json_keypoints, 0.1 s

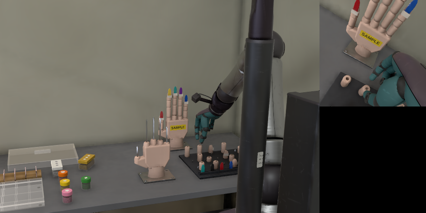R 604 -114 78, 2 17 -99, 99 -13 0, 12, tips 15 28 124, 15 66 125, 6 43 74, -10 40 65, -21 39 59. Camera -708 657 616, 88 -40 -27, -42 -91 1
{"arm": {"points": [600.8, -134.2, 196.0, 587.7, -111.9, 77.7, 619.7, -116.0, 77.8], "thumb": [14.8, 27.5, 123.7], "index": [15.3, 66.3, 125.2], "middle": [6.2, 43.3, 74.0], "ring": [-9.9, 40.1, 65.4], "little": [-21.1, 38.8, 59.1]}}

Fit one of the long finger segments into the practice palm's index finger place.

{"arm": {"points": [600.6, -135.7, 187.2, 586.1, -113.4, 68.8, 621.4, -118.0, 69.0], "thumb": [14.7, 25.3, 124.1], "index": [14.7, 68.6, 125.5], "middle": [5.9, 43.7, 74.7], "ring": [-10.0, 40.2, 66.2], "little": [-21.0, 38.8, 59.8]}}
